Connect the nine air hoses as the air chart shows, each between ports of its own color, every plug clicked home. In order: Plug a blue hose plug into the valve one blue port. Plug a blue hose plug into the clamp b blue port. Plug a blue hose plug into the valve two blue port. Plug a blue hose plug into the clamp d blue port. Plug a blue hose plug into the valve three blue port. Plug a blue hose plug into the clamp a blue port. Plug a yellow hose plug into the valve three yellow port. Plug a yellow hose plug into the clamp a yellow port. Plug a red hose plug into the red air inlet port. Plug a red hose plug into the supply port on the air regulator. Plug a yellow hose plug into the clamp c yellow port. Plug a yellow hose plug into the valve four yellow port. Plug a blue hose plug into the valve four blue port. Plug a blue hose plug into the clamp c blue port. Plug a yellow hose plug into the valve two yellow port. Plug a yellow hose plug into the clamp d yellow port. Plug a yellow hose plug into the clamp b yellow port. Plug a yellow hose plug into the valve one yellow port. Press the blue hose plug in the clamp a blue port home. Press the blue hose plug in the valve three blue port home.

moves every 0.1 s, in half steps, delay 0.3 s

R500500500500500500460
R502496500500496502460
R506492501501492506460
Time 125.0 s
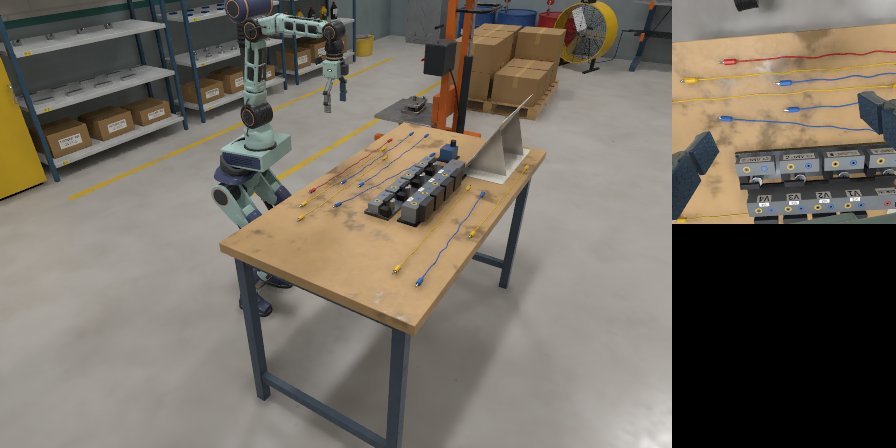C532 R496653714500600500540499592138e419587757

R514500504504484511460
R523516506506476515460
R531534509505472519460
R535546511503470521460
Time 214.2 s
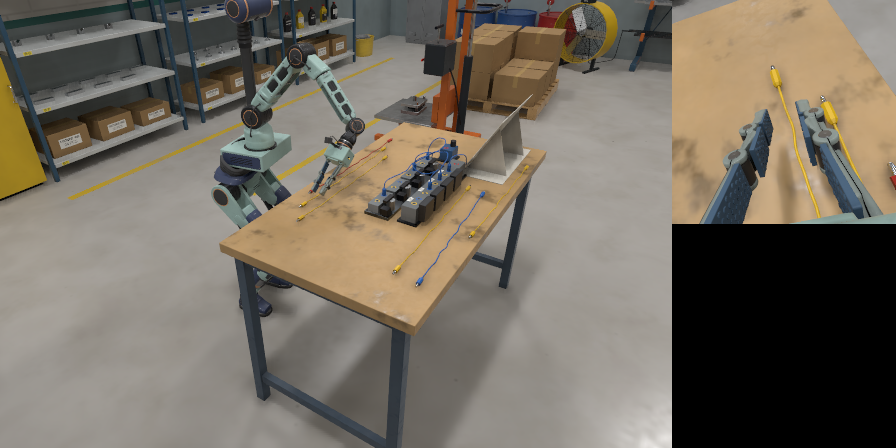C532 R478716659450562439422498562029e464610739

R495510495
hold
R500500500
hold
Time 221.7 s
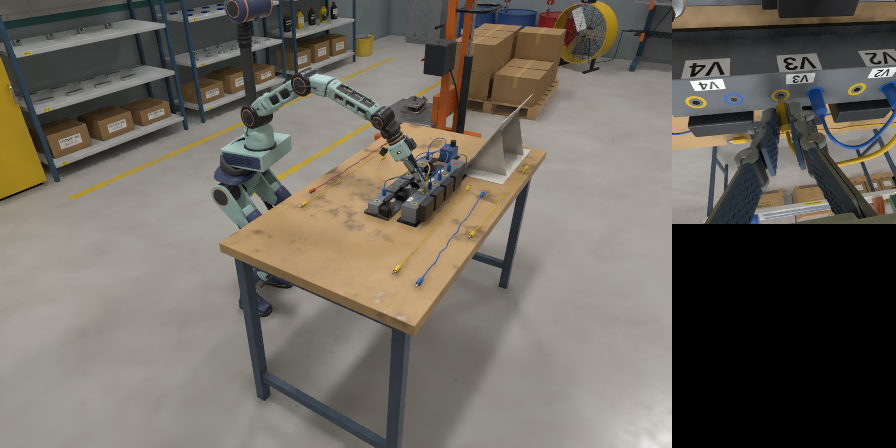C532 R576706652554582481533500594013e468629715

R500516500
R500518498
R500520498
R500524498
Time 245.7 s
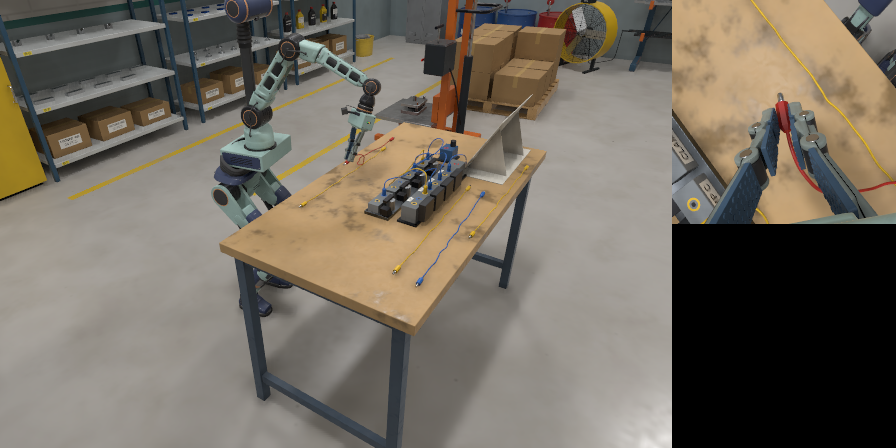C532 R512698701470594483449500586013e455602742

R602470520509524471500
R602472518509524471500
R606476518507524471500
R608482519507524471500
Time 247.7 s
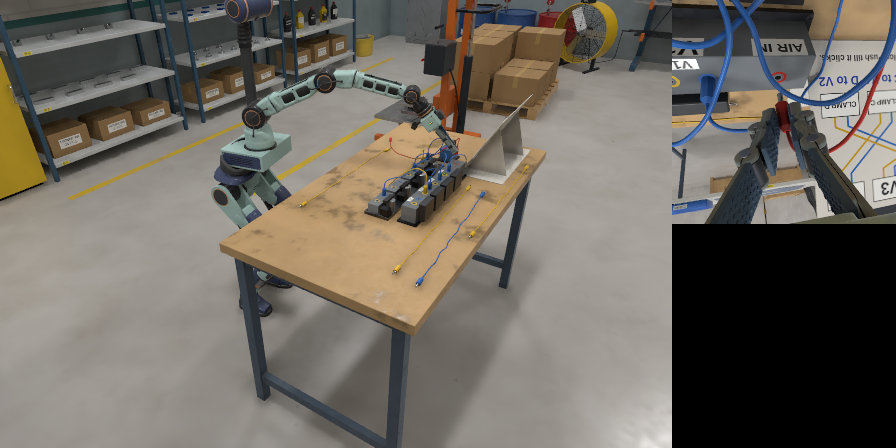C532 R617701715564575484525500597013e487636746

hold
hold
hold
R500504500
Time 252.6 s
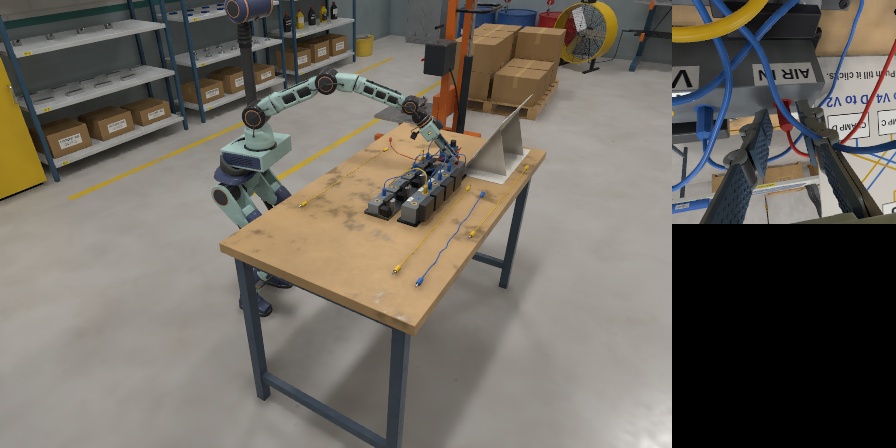C532 R616708715564575483526500597029e488637746

R438460545508526526500
R439470553510528526500
R437474557512528526500
R436480561514528526500
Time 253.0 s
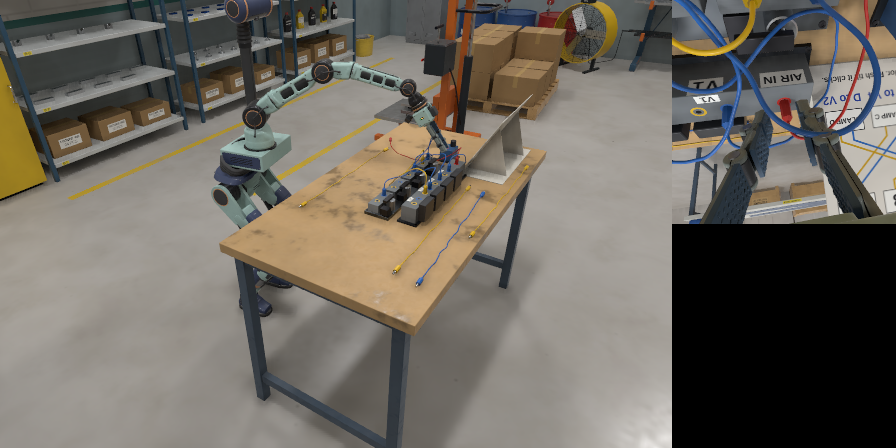C532 R606698722551583478539500592029e485629754

R438484561514528524500
R438490561516526525500
R439494566519526523500
R443502568521526523500
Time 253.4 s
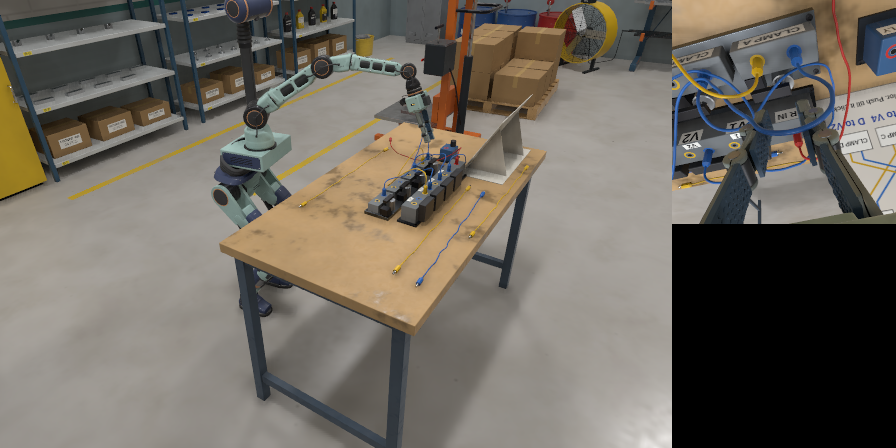C532 R592693735530593478557501582029e484626761

R447508569521526523500
R455516566521526521500
R461520567523526520500
R465518569526524518500
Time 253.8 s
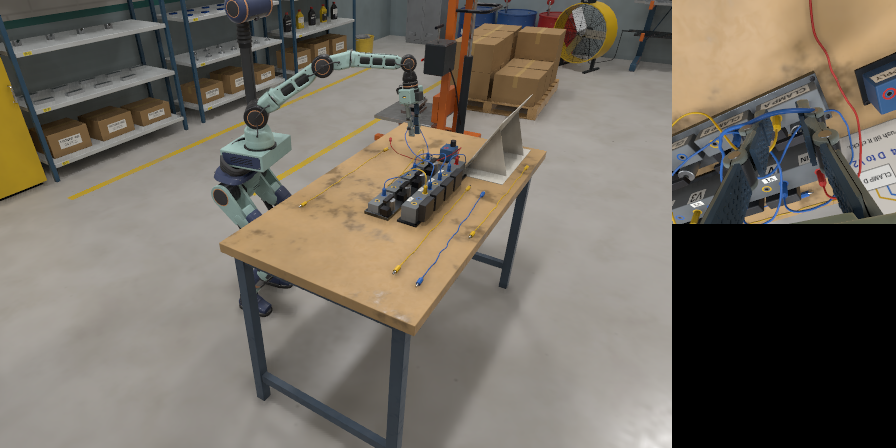C532 R579692749511599487572501569029e484626765

R468516574526522516500
R469516582528522514500
R474514593532522513500
R474514603534522513500
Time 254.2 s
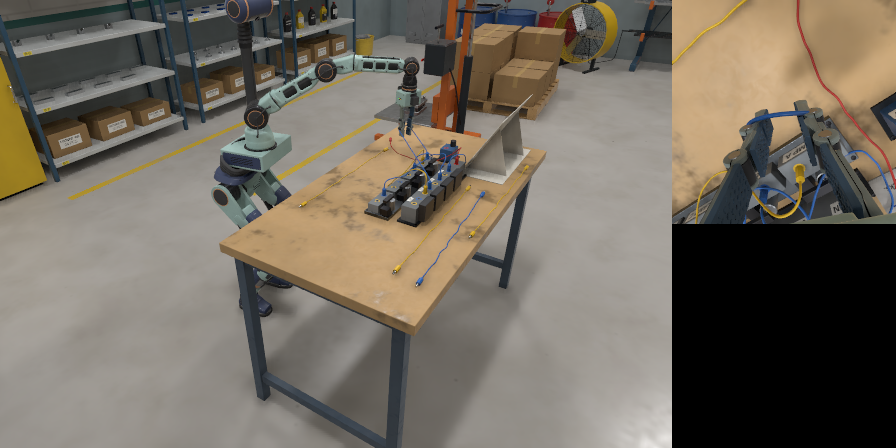C532 R572698760495600502585503553029e486630765

R474514617535522511500
R497494508498498500500 B500500500
R498486502492492497500
hold
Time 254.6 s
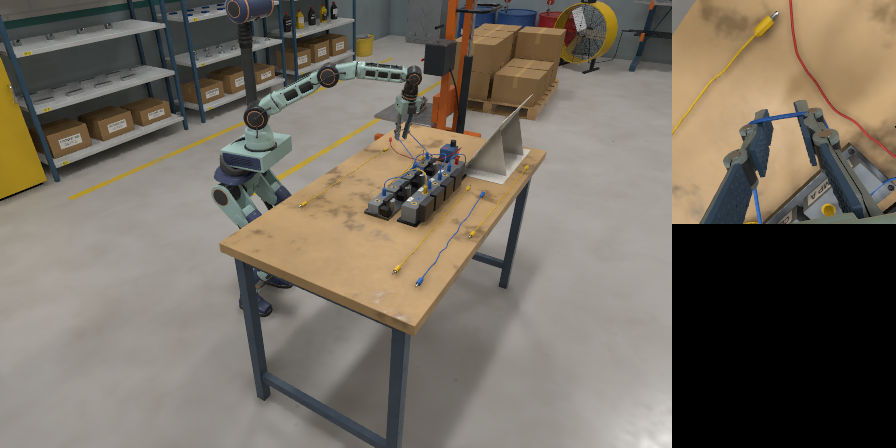C532 R569704765488597521593503537028e488634760

R495500534
R496496538502504500500
R496496536
R497496532
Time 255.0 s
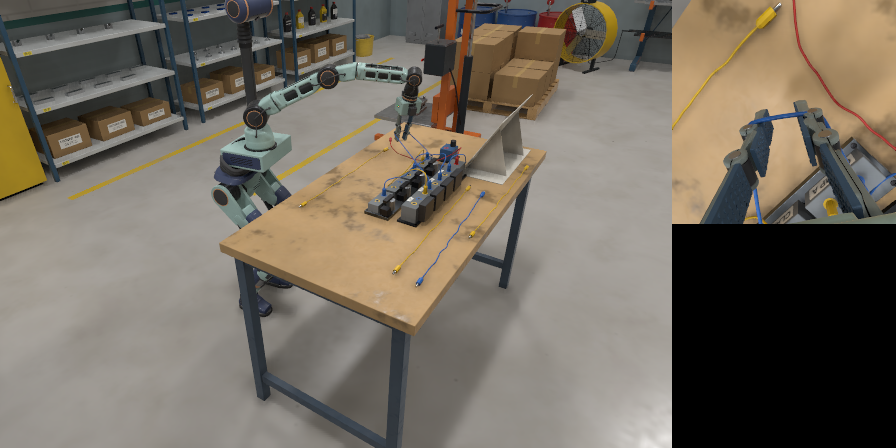C532 R568703761488598518592504539028e489635759

R497496530
hold
R498496528
R498496526
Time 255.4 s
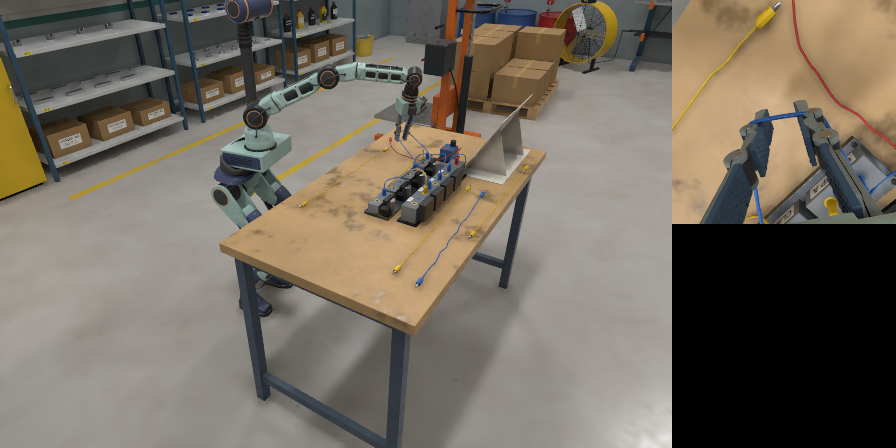C532 R569703761488598518592504538028e489636759

R498498524
R498498524
R501498522
hold
R499500522
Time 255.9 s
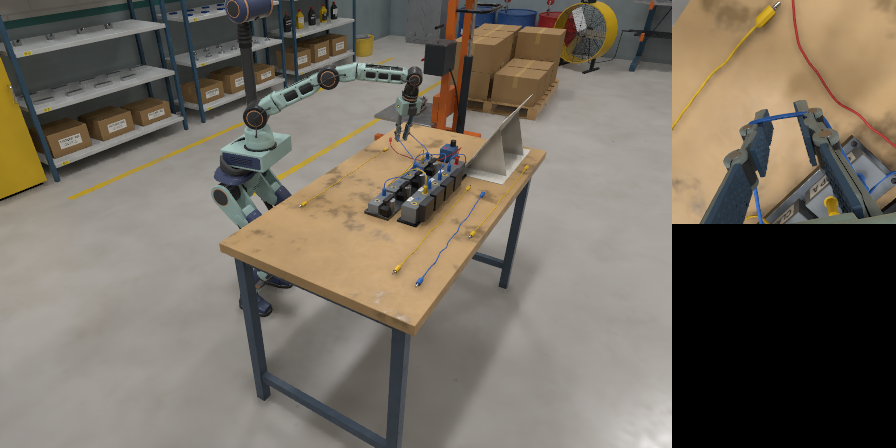C532 R569703761488598518592504538028e489636758

hold
hold
R499496518498502498500
R502492512493502495500
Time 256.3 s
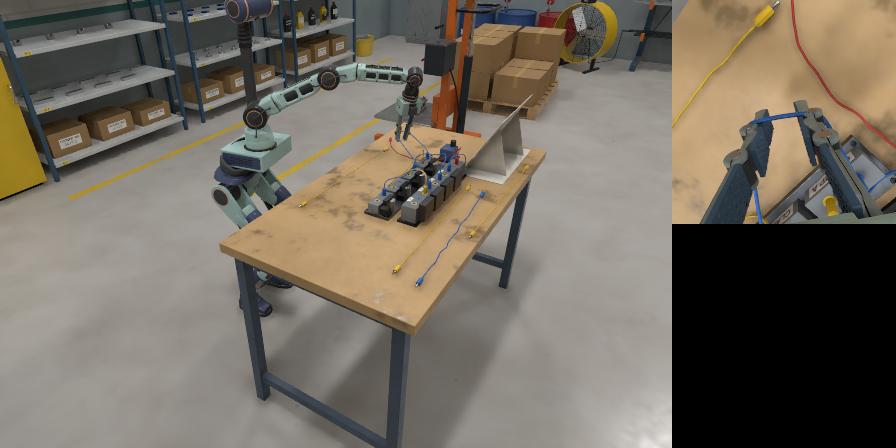C532 R569703761488598518592504538028e490637758

R505486505485502492500
R509482495479502489500
R510478485474502486500
R514476478468502483500
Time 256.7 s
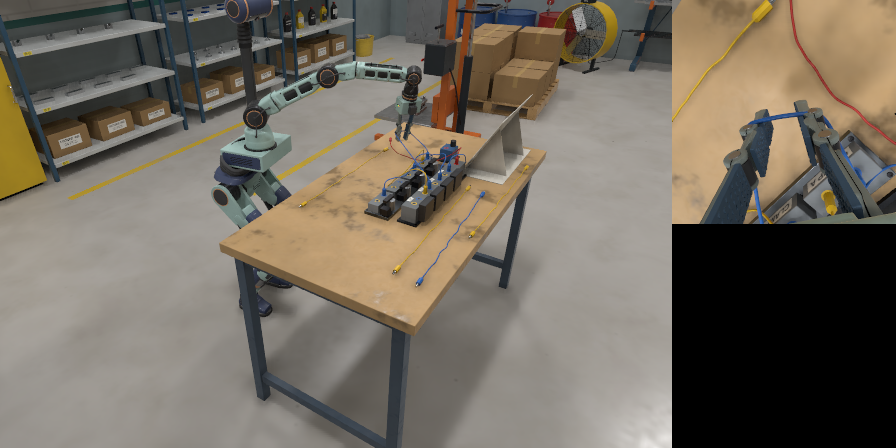C532 R569702760491599514592503538028e489635759

R514478476468500483500
R512482476474500486500
R509486479481500491500
R506490487487500494500
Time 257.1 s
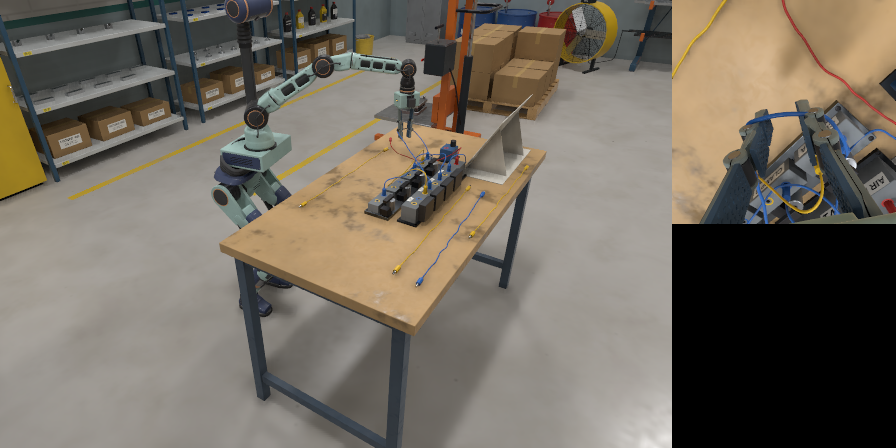C532 R572698756501600494593501537029e484627766

hold
hold
hold
hold
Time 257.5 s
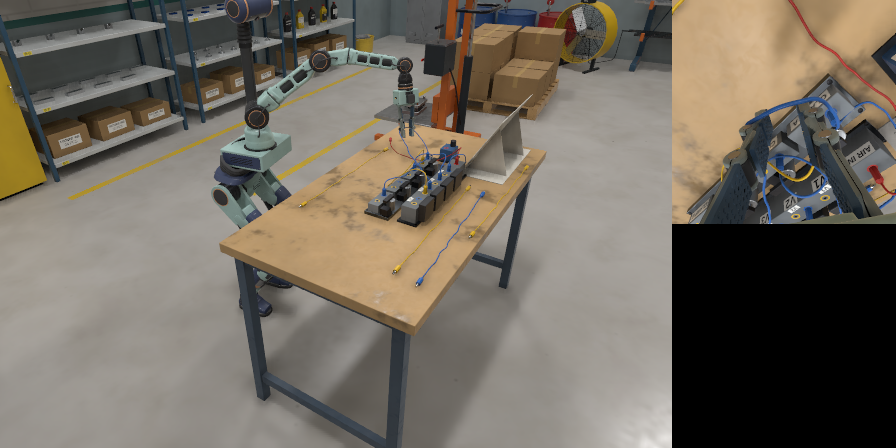C532 R573695753508598482593500537029e481622771

hold
hold
hold
hold
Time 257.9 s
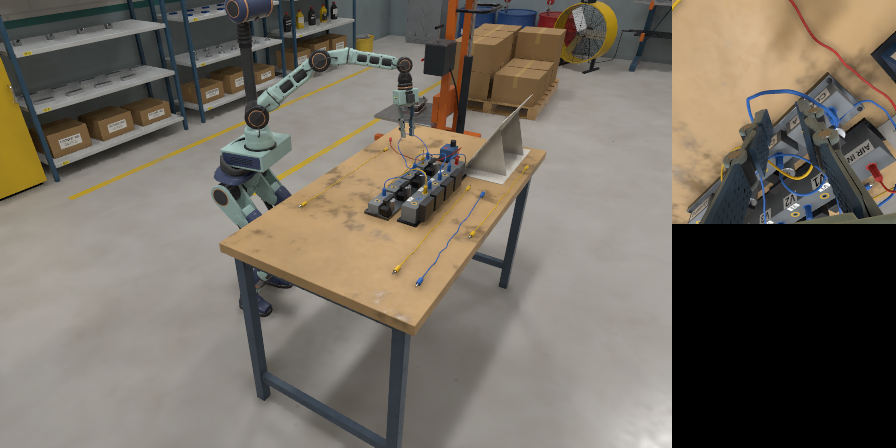C532 R573695752508598481593500537029e481622771

hold
hold
hold
hold
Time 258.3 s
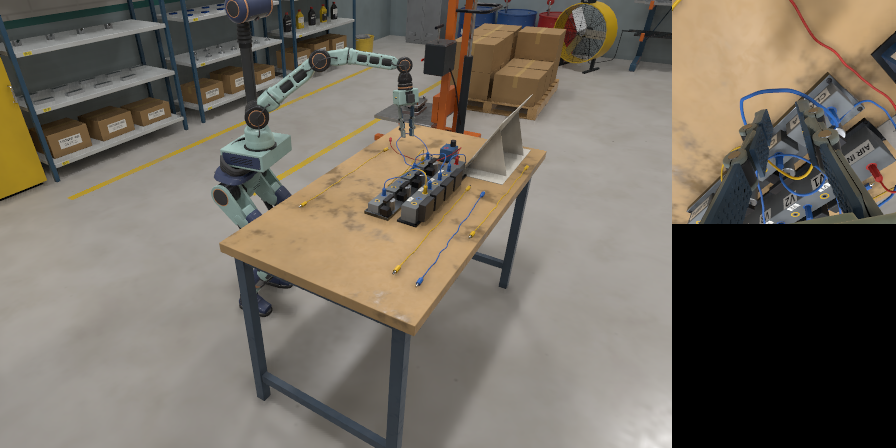C532 R573695752508598481593500537029e481622771

hold
hold
R497486506506504501500
R496472514512508504500
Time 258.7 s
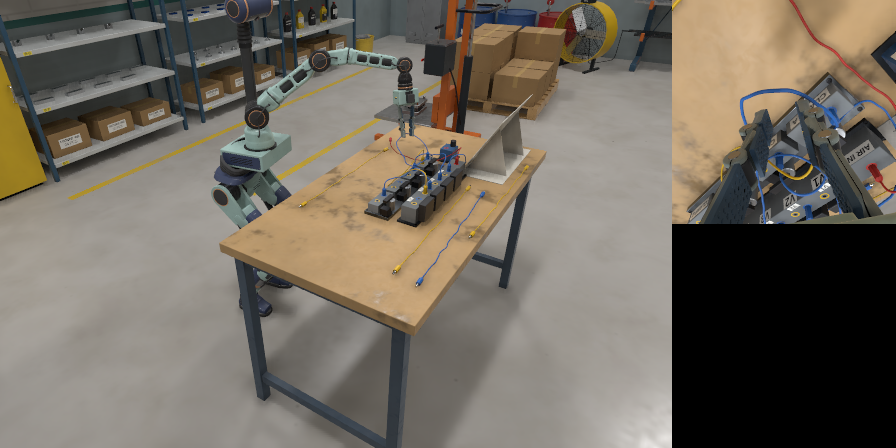C532 R573695752508598481593500537029e481622771

R489470535521512507500
R481484558527514510500
R477500569531516511500
R477518573533516509500
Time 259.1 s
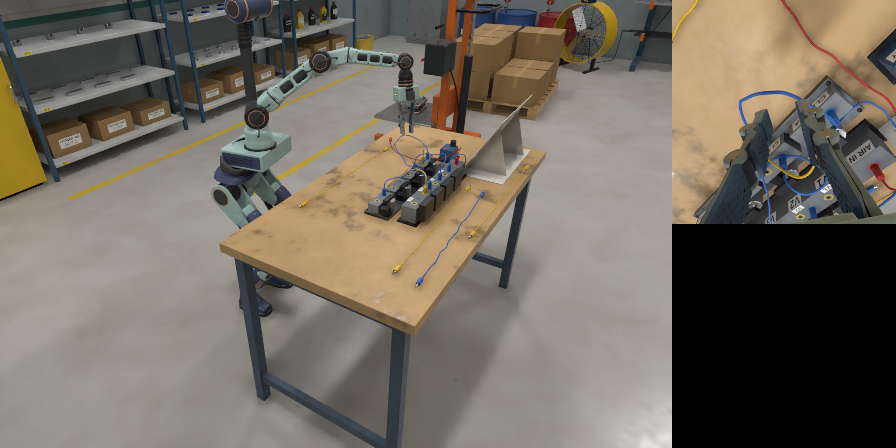C532 R573691755505599487594499534029e481623770

R477528571535516507500
R479526568535514507500
R482528562535514507500
R485534560536514505500
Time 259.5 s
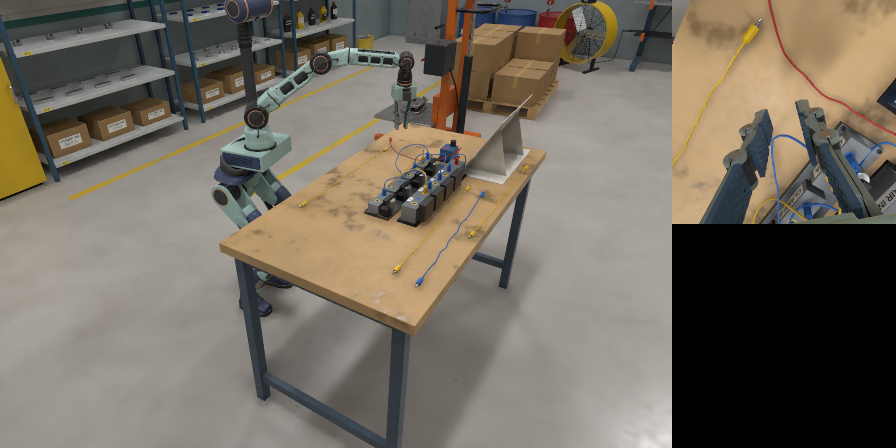C532 R568693770498599511598500522029e482623767

R488538555536516504500
R490540551536516504500
R495544548536514502500
R495546544535514499500
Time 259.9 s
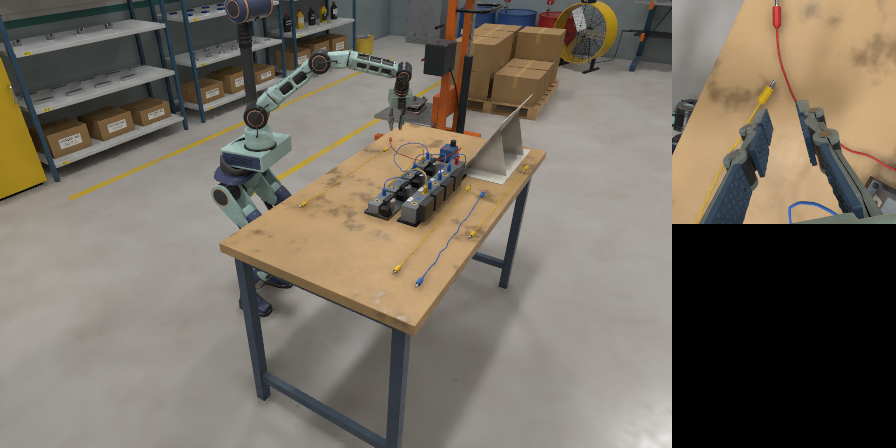C532 R564699784496593537599500511029e480621764

R496548538535514499500
R499550534533514499500
R500552528526512500500
R498548524520508499500
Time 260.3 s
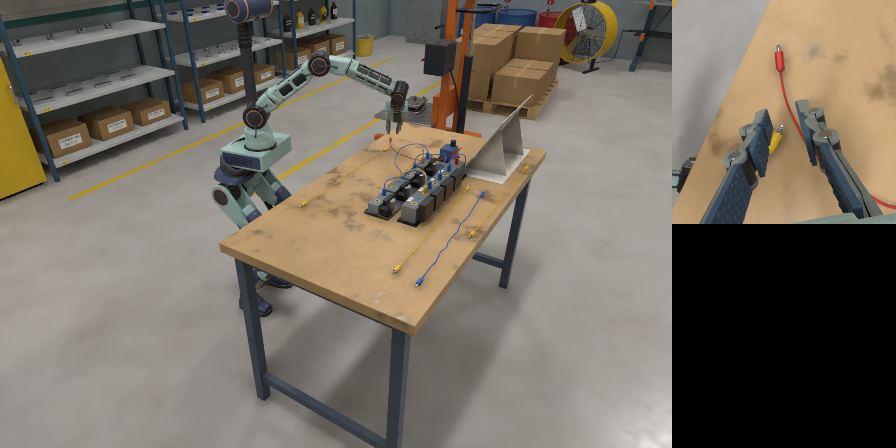C532 R563709794500580560600500500029e480622758

R500538516510504498500
R501524508
R499512504500500500500
hold
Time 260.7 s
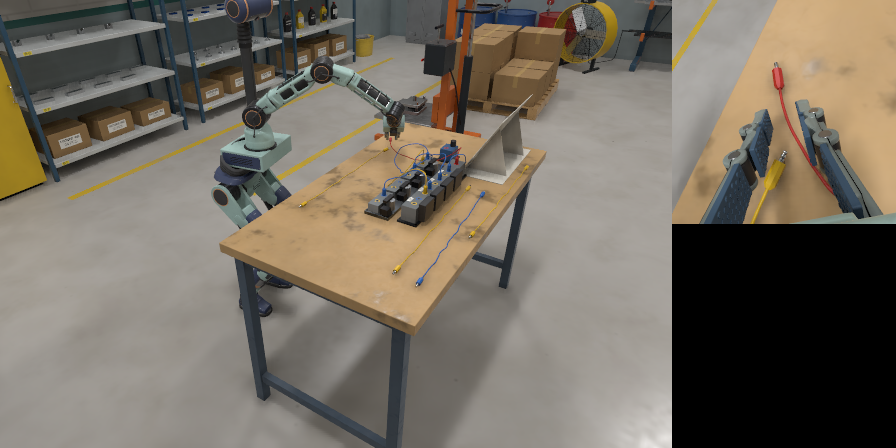C532 R563720800506567574600500492029e483627752

hold
hold
R500502516500502500495
R500502536500504500500
R501502549500504500500
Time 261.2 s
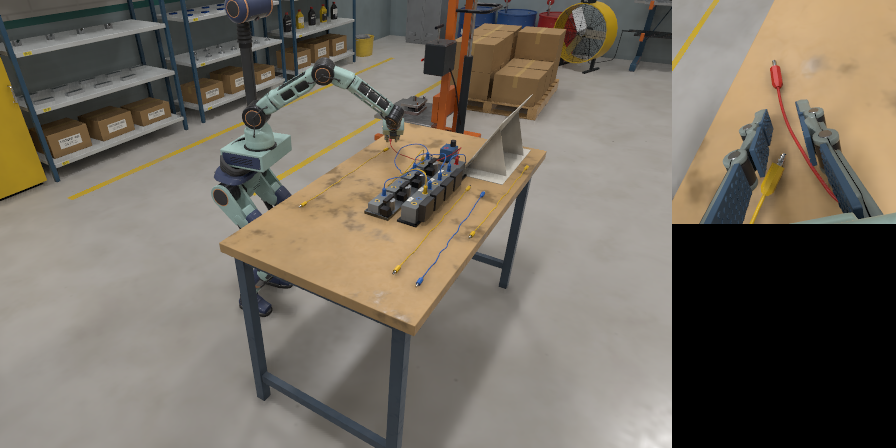C532 R563722801506567574600500492029e484628751

R500502551500504500500
R500504551500504500500
R499506548500504500500
R501514535500504500500
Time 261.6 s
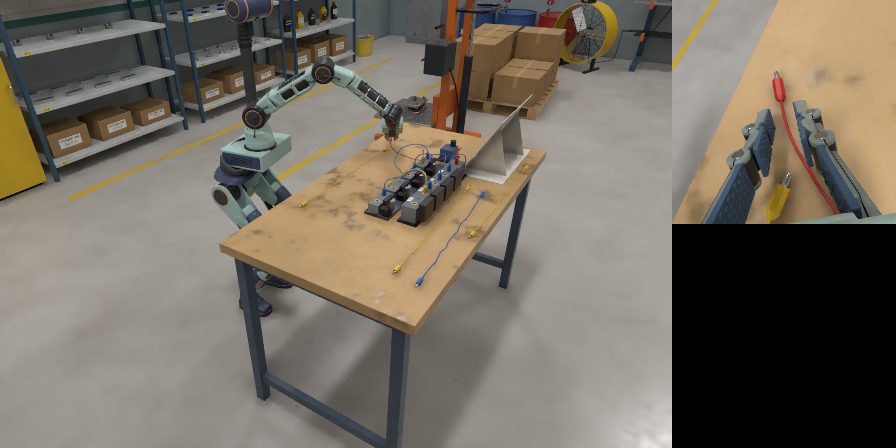C532 R563722808507567574600500490024e484628754

R501520518
R501524508
R501520506
R501514506
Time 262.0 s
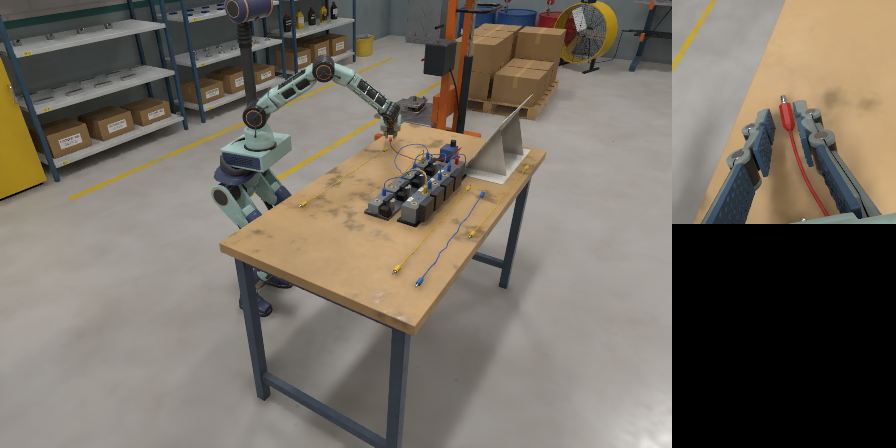C532 R563724818509567574599500487024e484627758

R499512506
hold
hold
R500506502500500500490
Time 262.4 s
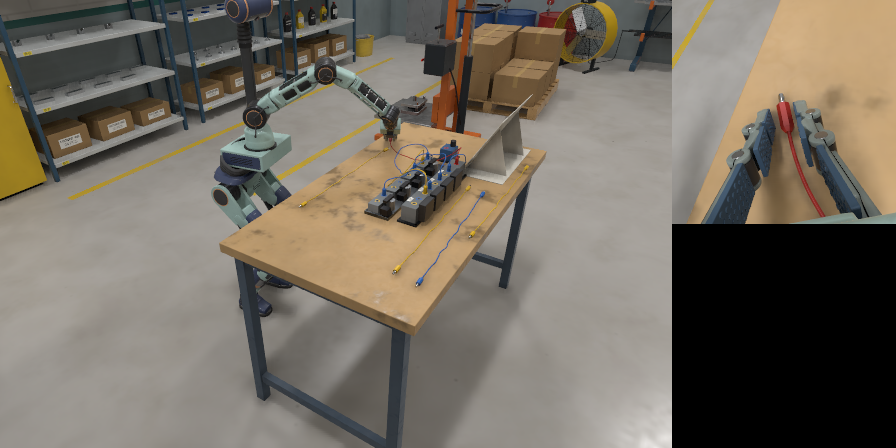C532 R563728819510567574599500487024e486630759

R500506502500500500490
R500506502500500500490
R502504500500500500483
hold
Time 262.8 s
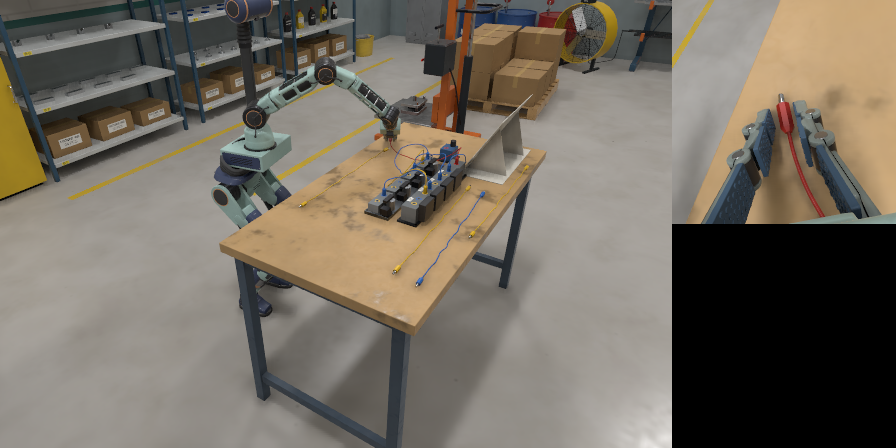C532 R563729819510567574599500487021e486630758

R500504500
hold
hold
hold
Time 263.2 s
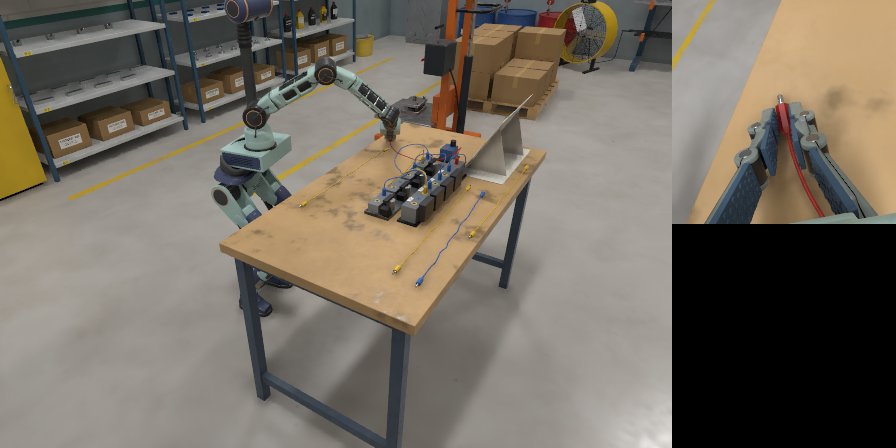C532 R563729820510566574599500487013e486630758

hold
R500496498494496501500
R500488498488492502500
R503478496480488501500
R503472490473482502500
R504472484469480501500
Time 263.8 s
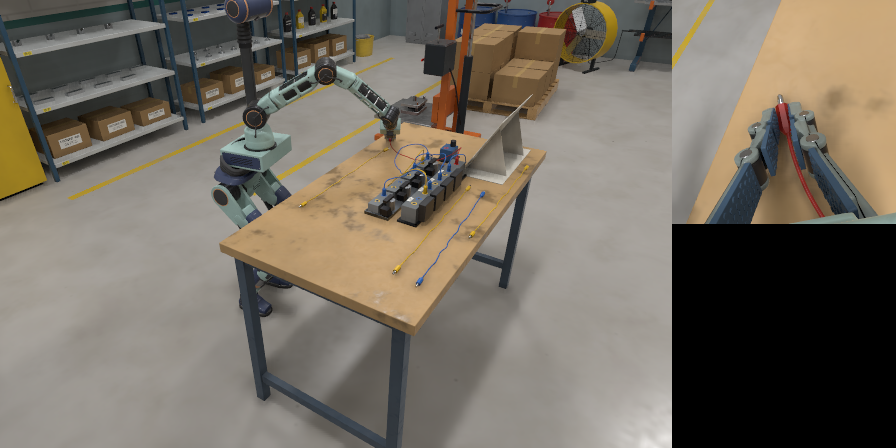C532 R563729819509568573599500488013e486630759

R508476477468478499500
R510478471468478499500
R513484468470478497500
R513486468470478497500
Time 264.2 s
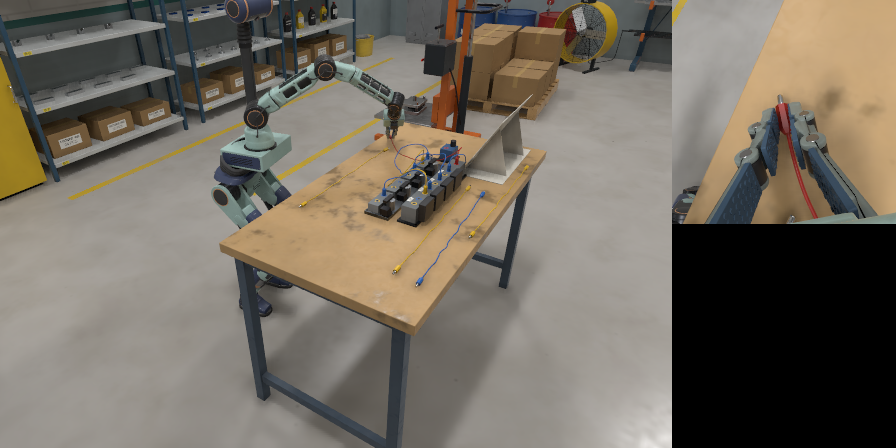C532 R564723818500580560600500500013e485628768

R513484466470476495500
R514484464469476493500
R516484462469476491500
R516484462471476490500
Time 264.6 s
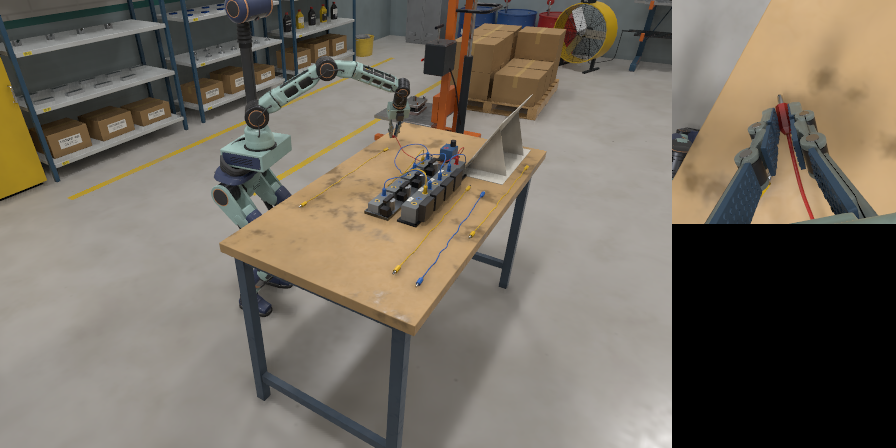C532 R566719811493592539598500517013e486632775

R516484460473476490500
R520482461473476490500
R524482463474476488500
R528482462474476486500
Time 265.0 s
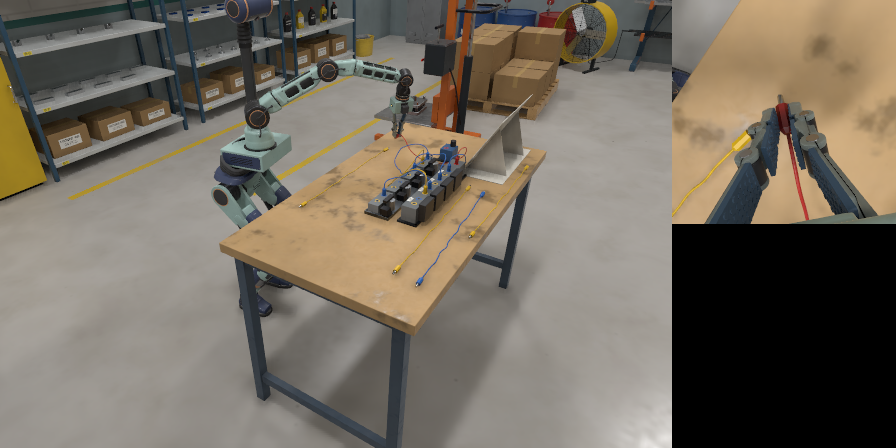C532 R569716802494599516594500535013e487634780

R534478461474474484500
R540480464476474484500
R544482464476476482500
R548482465479474481500
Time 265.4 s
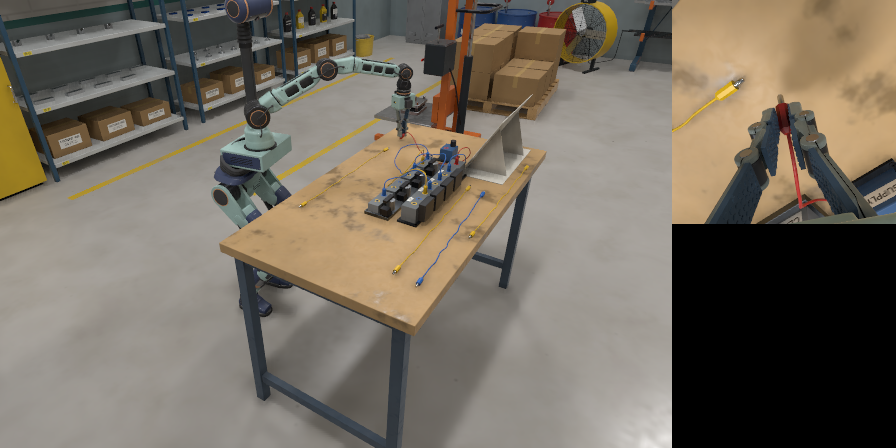C532 R574712794502600495586500552013e486634784

R552480465479474481500
R555480460481474479500
R559480460481474479500
R563478459481474477500
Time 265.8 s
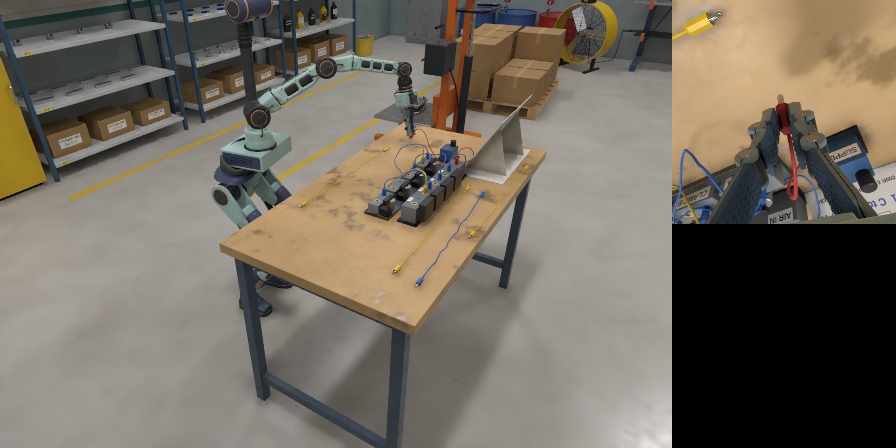C532 R584708786518596480574500568013e485633786

R567484458484474475500
R574488455486474476500
R574494453486476476500
R567508460489482478500
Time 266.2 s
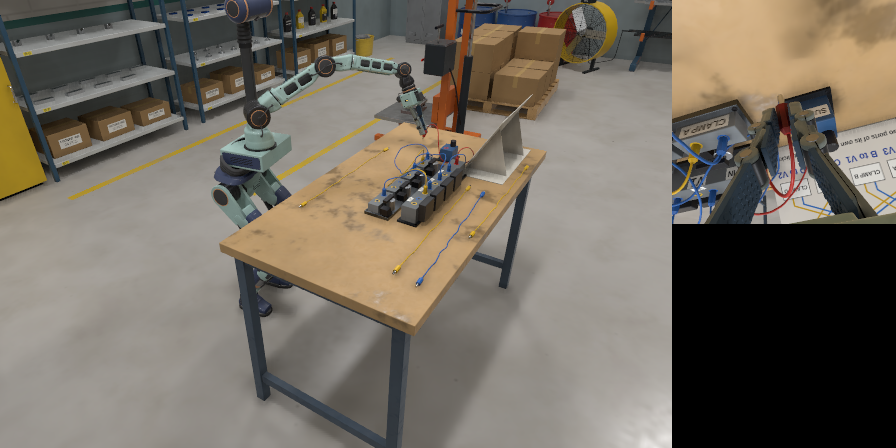C532 R597703777537589472559501581013e484632786

R556518466493486483500
R536522479496492489500
R516520490
R505512497
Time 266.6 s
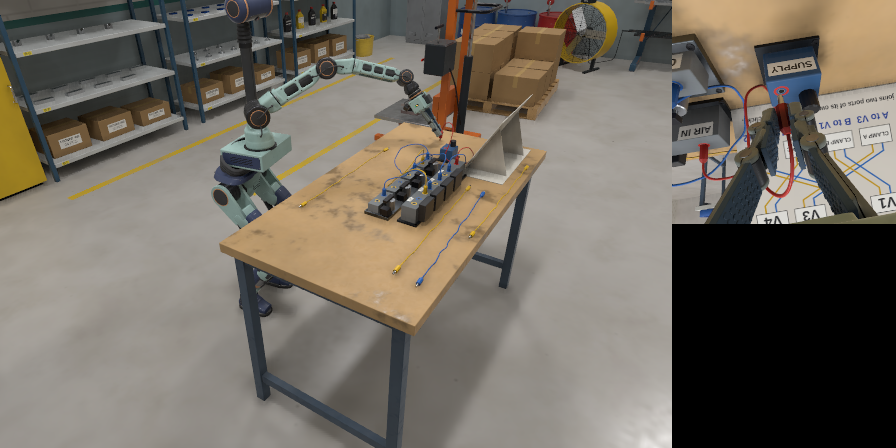C532 R612702767556578471545501590013e486634782

hold
hold
hold
hold
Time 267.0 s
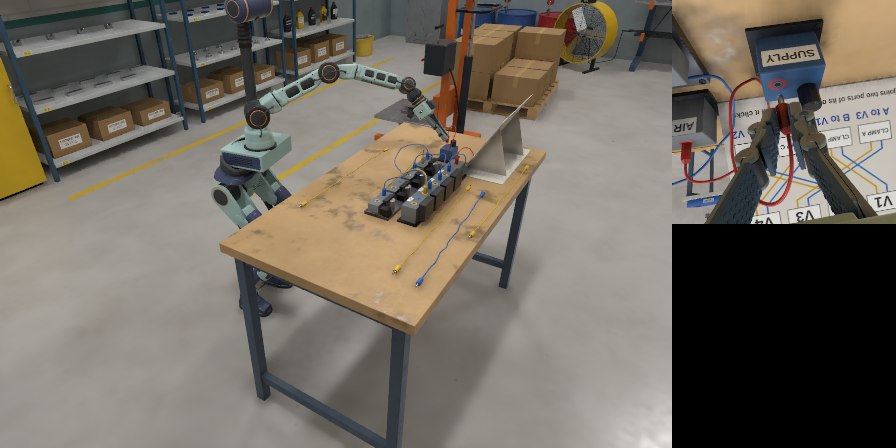C532 R617706764561574471541501591013e489638781

hold
hold
hold
R500502500
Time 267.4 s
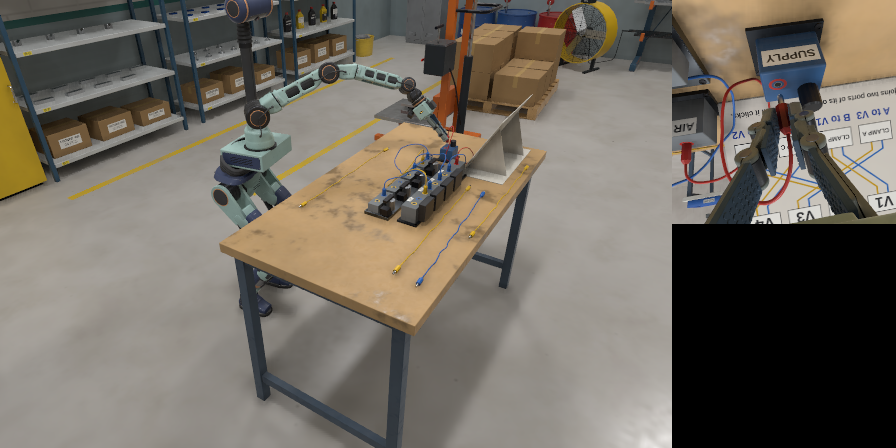C532 R617706764561574472541501591013e489638781

R498506500502500498500
R498510500
R498510500
R500510500
R500512500
R500512500
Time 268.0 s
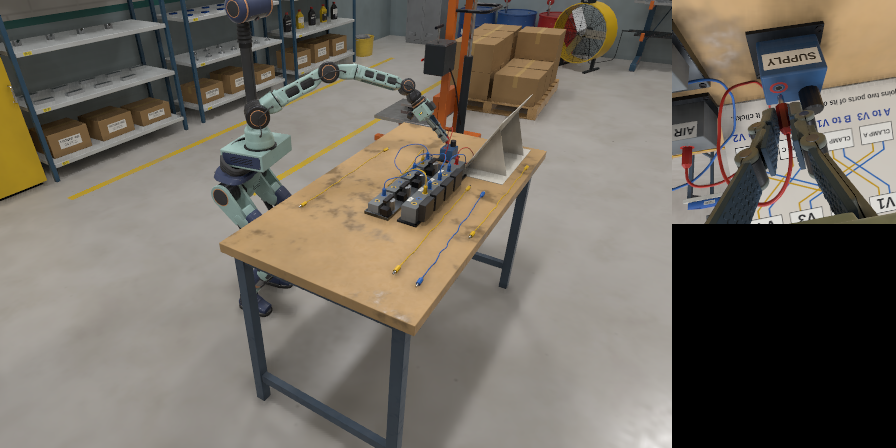C532 R617707764561574472542500591013e488637781

R500512500
R500510500
R500512500
R500516500
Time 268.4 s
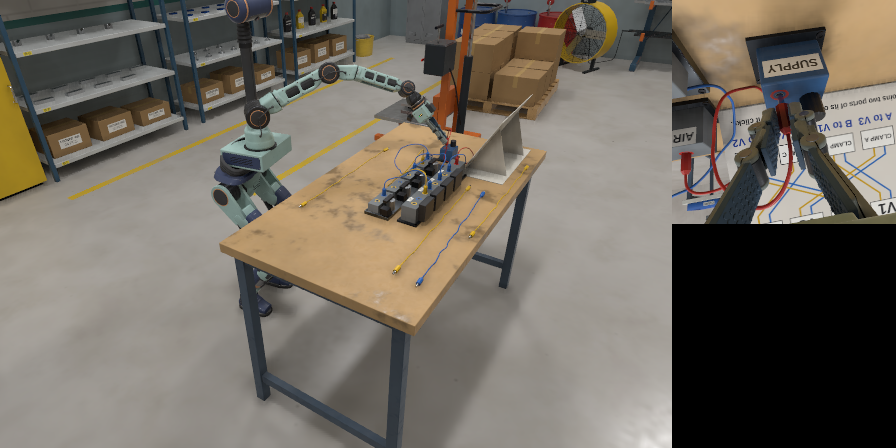C532 R617710764561574472542500591013e489638781

R500518500
R502518500
R502520500
R502524500502500502500
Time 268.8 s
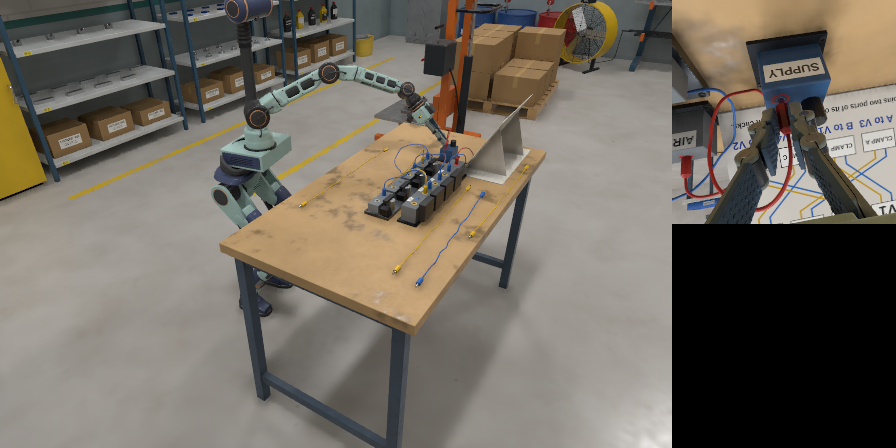C532 R617711764562574472541500591013e489639782

R502528500
R502532500
R502534500
R502534500
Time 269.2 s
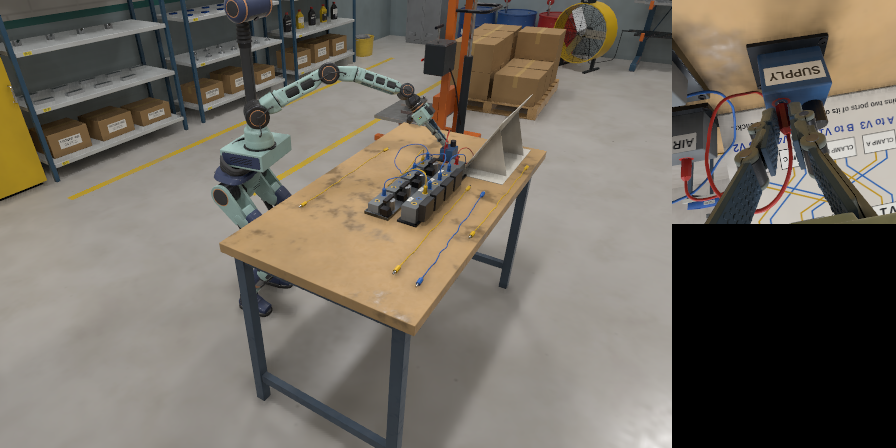C532 R617712764562573472542500591013e489639782

R502538500
R502544500
R502548500
R504506501501500504500
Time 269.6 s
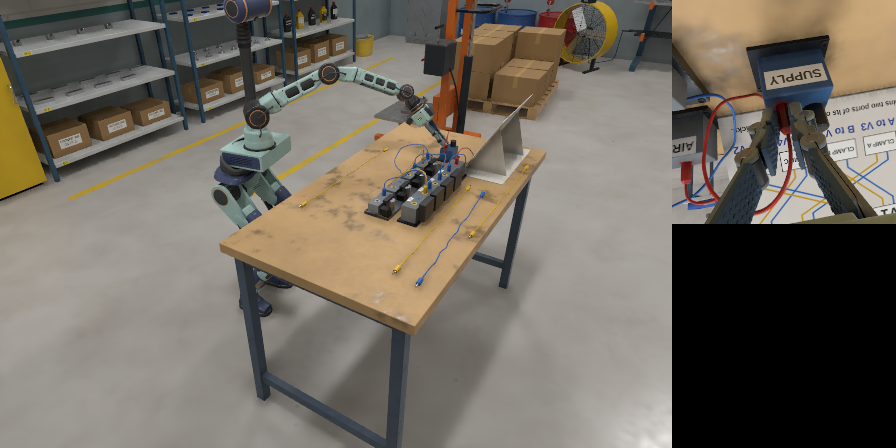C532 R617713764562573472542499591013e489640782

hold
hold
R502508500
hold
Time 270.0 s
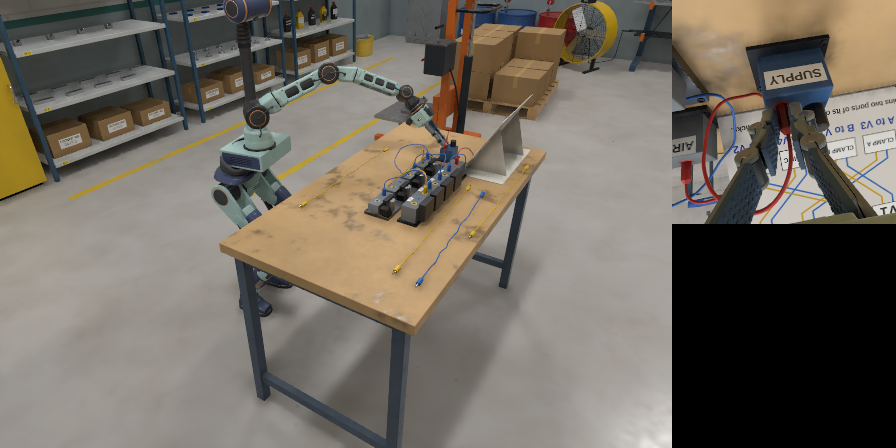C532 R617713764563573472542499591013e489639783

hold
R502502500500500500500
hold
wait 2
R500500500
